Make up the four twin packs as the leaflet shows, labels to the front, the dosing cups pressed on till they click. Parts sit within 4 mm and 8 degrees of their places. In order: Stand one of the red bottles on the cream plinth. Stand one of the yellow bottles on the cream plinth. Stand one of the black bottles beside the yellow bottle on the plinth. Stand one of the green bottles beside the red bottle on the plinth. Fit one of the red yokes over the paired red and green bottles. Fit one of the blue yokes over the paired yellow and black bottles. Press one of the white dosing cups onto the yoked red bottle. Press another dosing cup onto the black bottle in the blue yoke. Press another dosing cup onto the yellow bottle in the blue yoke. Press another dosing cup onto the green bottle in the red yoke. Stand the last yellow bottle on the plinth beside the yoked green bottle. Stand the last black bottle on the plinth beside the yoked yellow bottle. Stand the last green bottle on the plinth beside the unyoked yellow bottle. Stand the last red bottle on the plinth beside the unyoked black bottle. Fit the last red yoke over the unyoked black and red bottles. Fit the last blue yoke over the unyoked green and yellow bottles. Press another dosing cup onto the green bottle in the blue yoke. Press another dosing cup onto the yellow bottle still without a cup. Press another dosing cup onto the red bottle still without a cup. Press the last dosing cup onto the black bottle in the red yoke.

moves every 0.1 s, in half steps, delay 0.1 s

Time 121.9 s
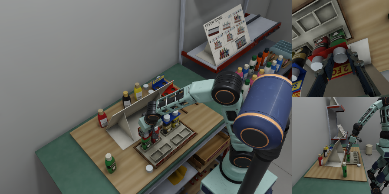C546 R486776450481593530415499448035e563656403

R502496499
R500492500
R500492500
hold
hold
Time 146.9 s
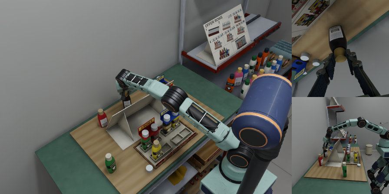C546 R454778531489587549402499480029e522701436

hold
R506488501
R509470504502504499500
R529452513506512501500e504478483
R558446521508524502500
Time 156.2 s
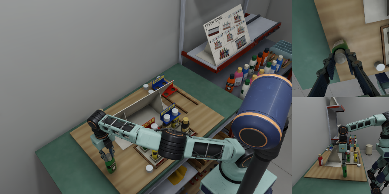C546 R439779417500600500575500567029e515697375

R501496502
R504478502e505494497
R512456504498502501500e512482497
R538442512
R563438522499504498500
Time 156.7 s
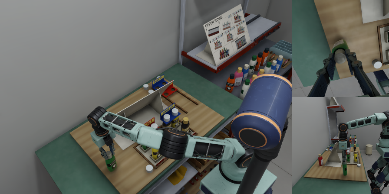C546 R441773418499600499575501566029e516696374

R580436526499506498500
R584438530498506497500
R584442530500506496500e546450495
R583440531501508497500e548454494
R582436529499508498500
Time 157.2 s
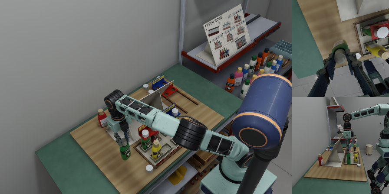C546 R462757426500600498578501562029e529680373

R583436531499506498500
R583440536501506497500
R582444538501506497500e552462508
R583454547501506497500e545468512
R583468554499506498500e542472519
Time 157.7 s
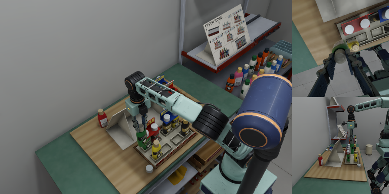C546 R485741435500600498582501557029e545667374

R583488562499506498500
R581506563501506497500
R574532555502506499500
R562554539500506500500e508494509
R547574515502506499500
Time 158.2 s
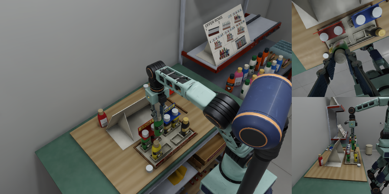C546 R506744450500600498585501553029e555661380

R532586492504506500500
R518588475504506500500
R510578470503506501500
R503558479
R502538487e488508491
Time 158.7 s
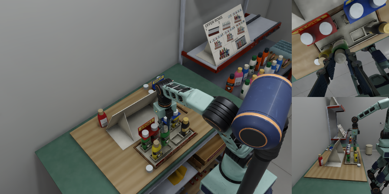C546 R512766447500600500588500548029e554661378

R500518496
hold
hold
hold
R500512500
R502526499501498502500
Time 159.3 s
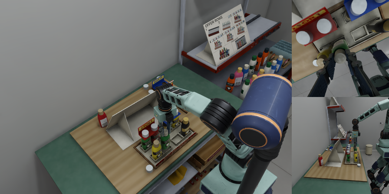C546 R512769446500600500588500548029e552663377

R502532499
R502528499
R500524500
R500520500
R500512500
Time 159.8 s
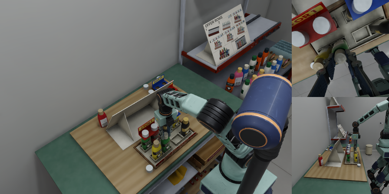C546 R512777446499600500587501549029e549664378

hold
hold
R500500500500500500514
hold
hold
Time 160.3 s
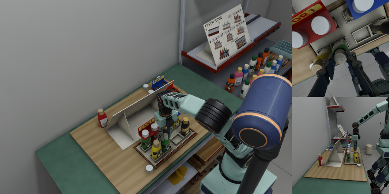C546 R512778446499600500587501549032e548664378

hold
hold
hold
R498478501500498500500
R495454503499492498505
R481446507496474498500e510492508
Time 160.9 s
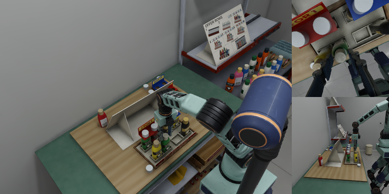C546 R512775446499600500587501550043e549664378

R465448515495456496500e494498520
R453448522494442494500e482504532
R448444525493434493500e474510537
R446442526495430491500e468514536
R444442527496428490500e464516534
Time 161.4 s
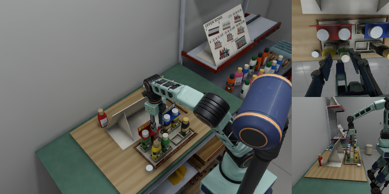C546 R501760451505600497554500584048e548664384

R445442525496428490500e462520533
R445444525496430490500e461524531
R443444526498430489500e461528531
R442448529500430488500e461530531
R441456530503432489500e461532531
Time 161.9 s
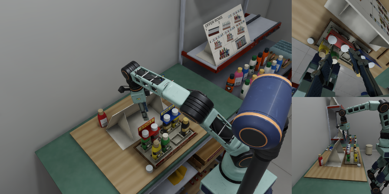C546 R486744458517599502489500599048e537669393

R437460532505430490500e461536531
R432468535507430489500e460540530
R430478536508430490500e461540529
R427490538508430490500
R425502539511430491500
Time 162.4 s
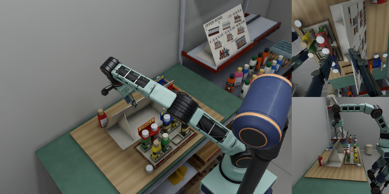C546 R469735467520596519431500572048e526680402

R420514542515430493500
R419524541514432496500
R418536539515430498500
R420548538518430498500
R420560531519430500500
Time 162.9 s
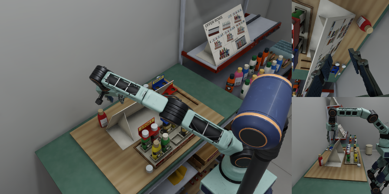C546 R448741478507591540401500516048e519689407

R420568526518432503500e500494474
R426574525516436507500e502494480
R434574522514442508500
R449568520511456507500
R459562518509468506500
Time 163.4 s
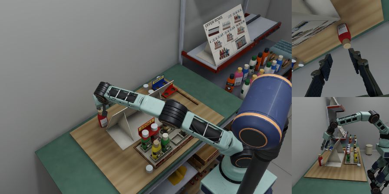C546 R429759485478584549409500459048e518690404

R470550516506480506500
R482534513502490503500
R493518507
hold
hold
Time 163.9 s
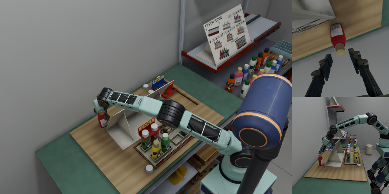C546 R423769489470582549415500448048e516693408

hold
R495512508501500502500
R489526516
R488536522
R488536522
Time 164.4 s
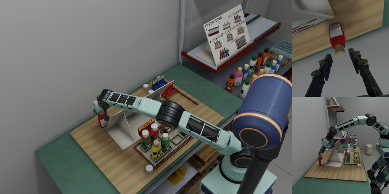C546 R422772491470582549415499448048e515695409

R489530516
R491522512
R497510507
R499502503
hold
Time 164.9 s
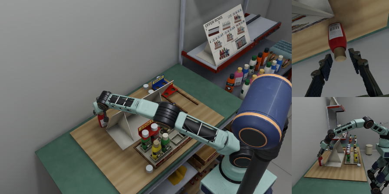C546 R420778494470582549415499448048e513701413

hold
R500500500500500500460
R500500500500500500460
R500500500500500500460
R500500500500500500465
hold
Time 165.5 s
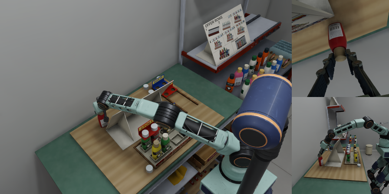C546 R420778494469582549415499448029e513701413

hold
R500496500
R502474499
R504444500500502500500
R517410497500510500500
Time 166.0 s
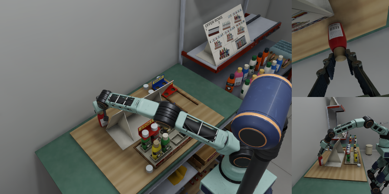C546 R420775494470582549415499448029e513701413

R530390495500518500500e517464482
R544382492498524501500e519460477
R556382491497530499500e519464477
R565388491499536498500e517468482
R570390487499540498500e518472487
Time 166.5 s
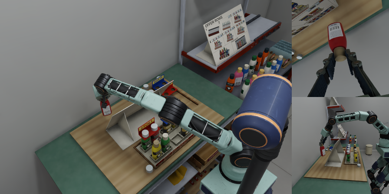C546 R430746493480583553406499466029e518691409

R578394485499544498500
R583400482497544499500
R586406480496546500500
R591412476494548499500
R597422471494552499500
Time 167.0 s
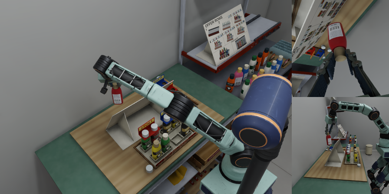C546 R452719488501584554400498505029e523683407

R606434465493556500500
R612454457494560501500
R617478454496566500500e526468465
R617508449497572499500e523472458
R607534448499574498500
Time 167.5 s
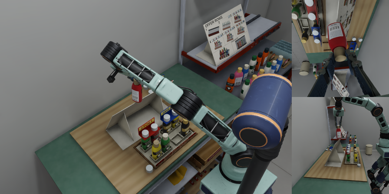C546 R481707477526587541417498556029e530676403

R602558451500576496500
R592572455501576494500
R582584461500576493500e489508483
R577590464500576493500e480516491
R569594471500574493500e476520503
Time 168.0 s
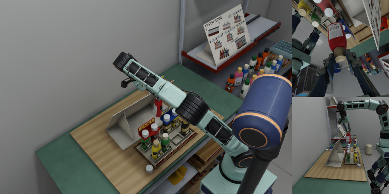C546 R506725466550586515472500596029e533672394

R565596476500574493500e473524514
R557596486500574496500e469530526
R551592495499572498500e470532535
R547588499499570498500e470534542
R542584503499566498500
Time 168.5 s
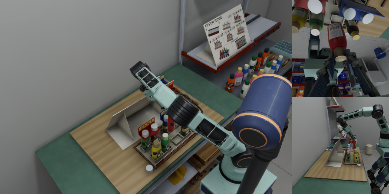C546 R522751462551583477540500592029e526679399

R532574506499556498500
R523560507500544500500
R515544505502528499500
R507530503502516499500
R503516501
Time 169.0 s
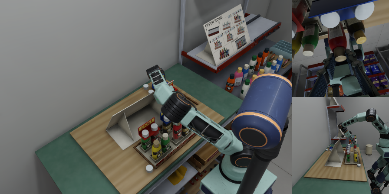C546 R529768463538582458574500567029e521687410

hold
R500498500
hold
R500500500
R500512500498502501500
